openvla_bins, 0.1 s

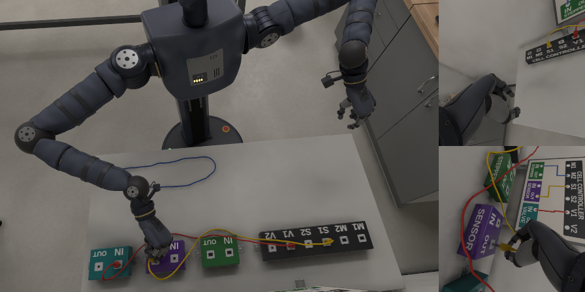R -197 333 816, -32 91 26, 91 37 -17, 4, tips 15 33 124, 16 58 126, 6 45 63, -10 43 56, -22 42 50. L 407 -80 878, -1 43 90, -57 -75 35, 14, tips 15 -26 124, 15 -67 126, 6 -44 75, -10 -40 66, -21 -39 60. Base. Camera 985, 1 -43 -90

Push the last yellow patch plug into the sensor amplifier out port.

128 128 128 128 128 128 0 128 128 128 128 128 128 128 128 128 128 128 128 128 128 128 128 128 128 128 128 128 39 128 128 128 128 128 128 128 128 128 128 128 128 128 128 128 128 128 128
